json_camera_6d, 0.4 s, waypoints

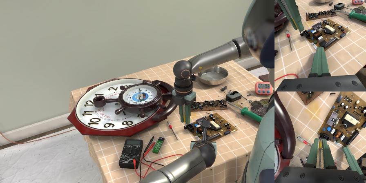R 191 114 1043, 14 83 53, 73 28 -62, 12. L 246 187 973, 25 1 97, 97 -1 -25, 0. Camera 1247, -14 -83 -53
{"right": {"position": [0.191, 0.114, 1.043], "rotation": [0.667, -0.477, 0.573, 0.732, 0.278, -0.622], "gripper": 0.012}, "left": {"position": [0.246, 0.187, 0.973], "rotation": [-0.007, -1.000, 0.014, 0.969, -0.010, -0.247], "gripper": 0.000}}

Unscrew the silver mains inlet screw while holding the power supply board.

{"right": {"position": [0.191, 0.117, 1.046], "rotation": [0.351, -0.546, 0.761, 0.926, 0.079, -0.370], "gripper": 0.000}, "left": {"position": [0.246, 0.194, 0.976], "rotation": [-0.005, -0.999, 0.032, 0.970, -0.013, -0.244], "gripper": 0.000}}
